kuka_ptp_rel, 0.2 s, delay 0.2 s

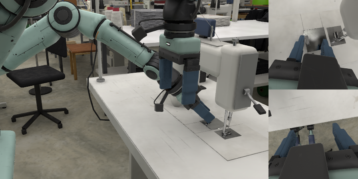R joints -13 16 2 76 -23 82 15, 388 -184 183, 0 0 -100, 0 -100 0, 94. L joints -23 47 -1 75 -64 16 46, 582 -47 33, 68 -25 -69, -35 -94 0, 44. Torso joints 191. Camera 99 -682 390, 33 88 -34, 94 -35 0

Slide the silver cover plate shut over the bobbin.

R: PTP_REL {A1 0.00, A2 0.04, A3 0.00, A4 -0.05, A5 0.00, A6 0.02, A7 0.00}
L: PTP_REL {A1 -4.06, A2 -6.73, A3 -3.43, A4 7.94, A5 -2.25, A6 -0.32, A7 3.74}
L: GRIP(94.0)
